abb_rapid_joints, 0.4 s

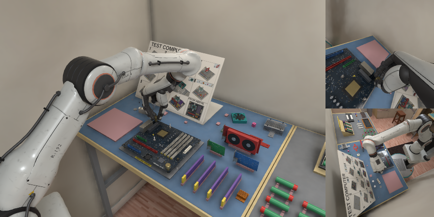R joints -13 46 63 4 100 -143, 649 256 56, 0 -1 -100, -45 89 -1, 6, tips 21 52 176, 34 77 178, 9 81 178, -14 61 80, -31 59 73. Torso joints 406. Base. Camera 165 -453 667, 49 67 -56, 79 -61 -4
MoveAbsJ [-12.5,46.1,62.6,4.3,100.4,-143.0], vmax, fine, tool0;
g_MoveTo 6.2;
Set_thumb [21.2,51.7,176.5];
Set_index [33.9,77.4,177.6];
Set_middle [9.5,81.0,178.3];
Set_ring [-14.2,61.3,79.8];
Set_little [-30.9,59.1,72.6];
Set_torso [405.6];
Set_base [0.0,0.0,0.0];

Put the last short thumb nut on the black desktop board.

MoveAbsJ [-11.9,30.8,87.8,25.8,62.2,-106.3], vmax, fine, tool0;
g_MoveTo 0.0;
Set_thumb [20.9,69.6,170.5];
Set_index [32.2,70.3,175.3];
Set_middle [8.6,70.6,173.9];
Set_ring [-14.5,61.1,79.6];
Set_little [-30.1,58.6,73.2];
